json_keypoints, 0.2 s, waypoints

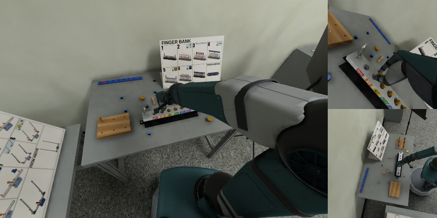R 421 221 897, 0 0 -100, 87 49 0, 0, tips 16 35 124, 17 57 125, 6 45 63. Base. Head 5 53. Camera 14 179 1424, 61 5 -79, 8 -100 0
{"arm": {"points": [420.9, 221.5, 1016.9, 411.8, 216.2, 897.0, 429.6, 226.3, 896.9], "thumb": [15.7, 35.5, 124.0], "index": [16.9, 56.6, 125.5], "middle": [6.4, 45.0, 62.5]}, "base": [0.0, 0.0, 0.000], "head": [0.079, 0.919]}

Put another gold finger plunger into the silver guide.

{"arm": {"points": [421.1, 221.9, 1007.2, 412.4, 216.5, 887.2, 429.8, 226.4, 887.1], "thumb": [18.0, 48.6, 119.9], "index": [18.3, 44.3, 120.8], "middle": [6.4, 45.0, 62.4]}}
